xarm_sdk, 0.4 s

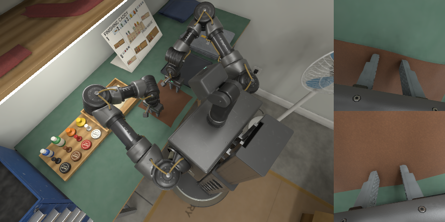R 423 -154 17, 0 0 -100, 99 14 0, 36. L 395 52 17, 0 0 -100, 99 14 0, 35. Base. Camera -5 320 958, 34 -31 -89, -73 -68 -4
right.set_servo_cartesian([422.7, -153.7, 17.4, -179.9, 0.2, 98.0])
right.set_gripper_position(281)
left.set_servo_cartesian([395.0, 52.1, 16.9, -179.9, 0.0, 97.9])
left.set_gripper_position(274)
base.move(0.0, 0.0, 0.0)

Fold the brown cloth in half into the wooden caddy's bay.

right.set_servo_cartesian([420.4, -156.9, 11.5, -180.0, 0.2, 98.0])
left.set_servo_cartesian([392.9, 48.0, 12.0, -179.8, 0.0, 97.9])
base.move(-0.1, 0.0, 0.0)
